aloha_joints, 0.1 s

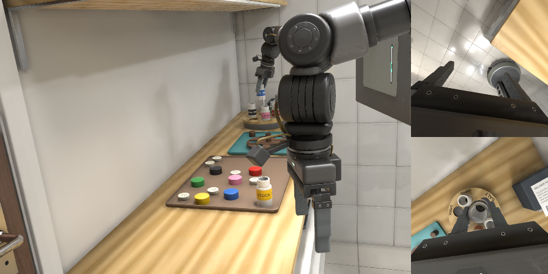R joints 112 80 -110 27 -75 5 76, 342 -899 174, 27 -21 -94, -63 -77 -1, 43. L joints 130 59 -142 93 -73 19 117, 479 540 182, 0 0 -100, 0 -100 0, 110. Torso joints 766. Base. Camera 629 1113 504, 1 -96 -27, -99 2 -10
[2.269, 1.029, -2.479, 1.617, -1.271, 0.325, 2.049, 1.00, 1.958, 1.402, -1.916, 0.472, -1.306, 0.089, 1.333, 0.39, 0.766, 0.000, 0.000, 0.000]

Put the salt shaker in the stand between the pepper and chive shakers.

[2.271, 1.030, -2.479, 1.619, -1.272, 0.324, 2.051, 1.00, 1.813, 1.418, -1.903, 0.503, -1.211, 0.168, 1.392, 0.31, 0.766, 0.000, 0.000, 0.000]
